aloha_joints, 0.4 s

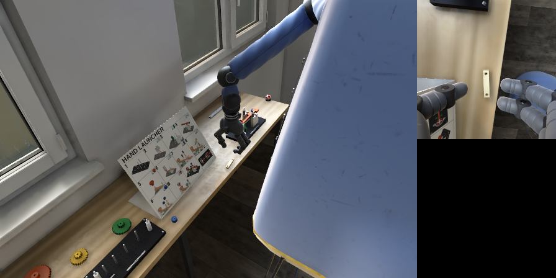R joints 71 60 -107 113 -61 -23 -44, 564 -383 844, 3 -1 -100, -100 -5 -3, 48, tips 0 -41 168, 15 30 160, -15 28 161. Torso joints 910. Base. Camera 8 454 1701, 50 -61 -62, -81 -59 -8
[1.236, 1.052, -1.871, 1.966, -1.060, -0.404, -0.776, 0.31, 0.000, -0.041, 0.168, 0.015, 0.030, 0.160, -0.015, 0.028, 0.161, 0.910, 0.000, 0.000, 0.000]

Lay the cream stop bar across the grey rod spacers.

[1.205, 1.010, -1.878, 1.927, -1.033, -0.389, -0.867, 0.20, 0.000, -0.028, 0.159, 0.015, 0.025, 0.159, -0.015, 0.024, 0.160, 0.911, 0.000, 0.000, 0.000]
